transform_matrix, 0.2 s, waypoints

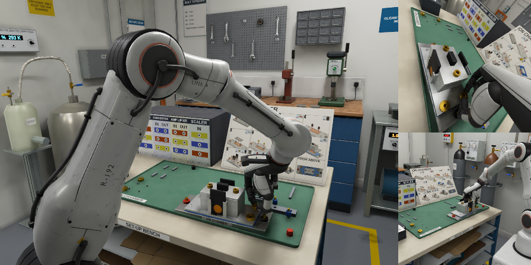R 597 -188 28, -5 -3 -100, 80 60 -6, 5, tips 22 47 154, 25 85 155, 9 61 94, -14 58 84, -30 58 76. Base. Camera -169 -343 491, 88 40 -27, 40 -91 -3
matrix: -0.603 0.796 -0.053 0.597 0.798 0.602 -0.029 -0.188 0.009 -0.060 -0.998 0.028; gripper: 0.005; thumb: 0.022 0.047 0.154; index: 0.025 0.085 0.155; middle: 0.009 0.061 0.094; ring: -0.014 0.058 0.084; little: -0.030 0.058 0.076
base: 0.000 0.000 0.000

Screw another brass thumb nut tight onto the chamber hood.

matrix: -0.498 0.865 -0.057 0.597 0.867 0.498 -0.022 -0.187 0.009 -0.061 -0.998 0.028; gripper: 0.000; thumb: 0.026 0.061 0.148; index: 0.028 0.073 0.150; middle: 0.009 0.062 0.091; ring: -0.014 0.059 0.081; little: -0.030 0.058 0.074
